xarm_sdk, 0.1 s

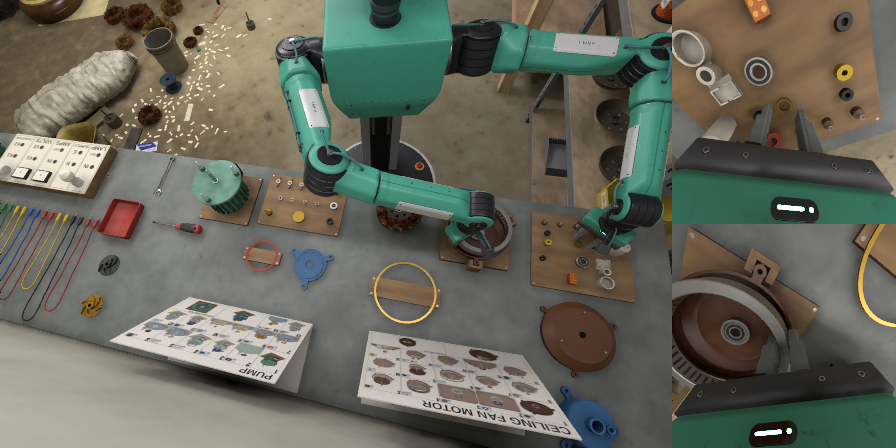R 531 208 859, 0 0 -100, 49 -87 0, 13. L 529 571 825, 0 0 -100, -72 -69 0, 31. Base. Camera 864 -38 1810, -38 -11 -92, -2 99 -12
right.set_servo_cartesian([530.9, 208.5, 858.8, -179.8, 0.0, 29.1])
right.set_gripper_position(103)
left.set_servo_cartesian([529.4, 570.7, 825.4, -180.0, -0.2, -46.3])
left.set_gripper_position(240)
base.move(0.0, 0.0, 0.0)

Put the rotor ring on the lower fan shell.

right.set_servo_cartesian([531.5, 210.3, 851.7, -177.0, -0.2, 29.1])
right.set_gripper_position(0)
left.set_servo_cartesian([529.2, 570.5, 825.5, -180.0, -0.2, -46.3])
